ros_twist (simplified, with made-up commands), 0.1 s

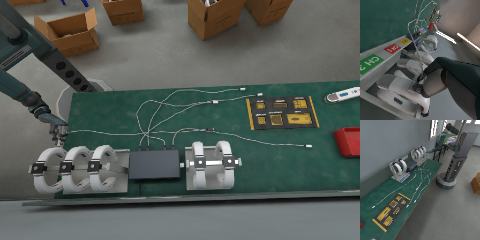R 149 618 179, 66 70 -28, -72 70 5, 1, tips 16 35 123, 16 56 125, 7 45 63. Base. Camera -105 1168 989, -22 -25 -94, -67 74 -3

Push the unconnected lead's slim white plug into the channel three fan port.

twist: {linear: {x: 0.000, y: 0.000, z: 0.000}, angular: {x: 0.00, y: 0.00, z: 0.00}}
gripper: {position: 0.000}
thumb: {thumb_x: 0.000, thumb_y: 0.000, thumb_z: 0.000}
index: {index_x: 0.000, index_y: 0.000, index_z: 0.000}
middle: {middle_x: 0.000, middle_y: 0.000, middle_z: 0.000}
cmd_vel: {linear: {x: 0.001, y: 0.000}, angular: {z: -0.01}}
